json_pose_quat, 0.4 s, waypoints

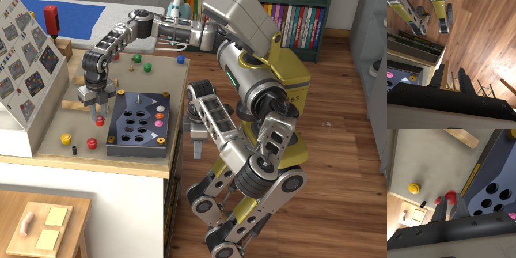R 518 -126 956, 0 0 -100, -95 -30 -1, 23. L 279 179 1017, 0 0 -100, 29 96 0, 34. Base. Camera 677 1253 2071, -26 -72 -65, -95 31 4
{"right": {"position": [0.518, -0.126, 0.956], "rotation": [0.003, -0.806, 0.592, -0.001], "gripper": 0.023}, "left": {"position": [0.279, 0.179, 1.017], "rotation": [0.000, -0.145, -0.989, 0.001], "gripper": 0.034}, "base": [0.000, 0.000, 0.000]}

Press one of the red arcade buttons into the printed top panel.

{"right": {"position": [0.404, -0.135, 0.984], "rotation": [0.000, -0.806, 0.592, 0.001], "gripper": 0.011}, "left": {"position": [0.279, 0.179, 1.016]}}
